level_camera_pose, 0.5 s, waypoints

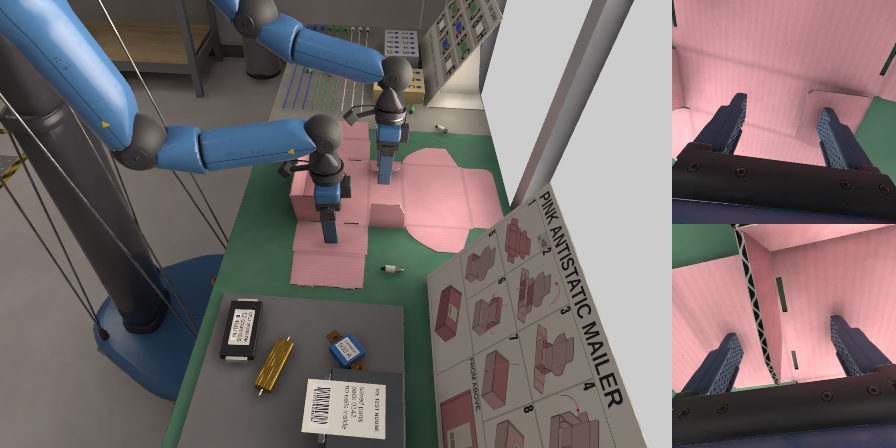R 3 715 697, 9 100 -1, 7 0 100, 94. L 122 690 838, -2 98 -20, 6 20 98, 76. Base. Camera 731, 1 72 69, 100 -1 0
R501679424509600499507500600094 L530672460498598480506520598076 B500500500

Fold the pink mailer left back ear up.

R501682424510600499506500600094 L531676458498598480506520598076
